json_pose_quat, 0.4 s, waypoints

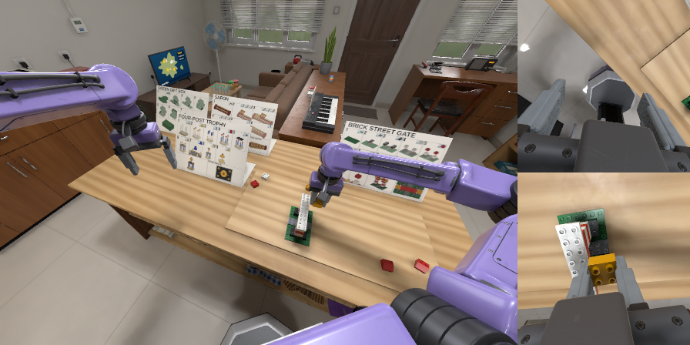R 435 -322 159, 0 0 -100, -50 -87 0, 31. L 560 178 335, 0 0 -100, 0 -100 0, 94. Base. Camera 129 -20 671, 69 -18 -70, -25 -97 0
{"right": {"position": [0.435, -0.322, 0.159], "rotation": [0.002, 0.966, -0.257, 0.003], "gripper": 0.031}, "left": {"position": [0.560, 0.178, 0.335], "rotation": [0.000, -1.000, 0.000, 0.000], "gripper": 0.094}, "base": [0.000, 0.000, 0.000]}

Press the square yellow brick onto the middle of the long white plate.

{"right": {"position": [0.436, -0.274, 0.162], "rotation": [0.003, 0.962, -0.274, -0.002], "gripper": 0.000}}
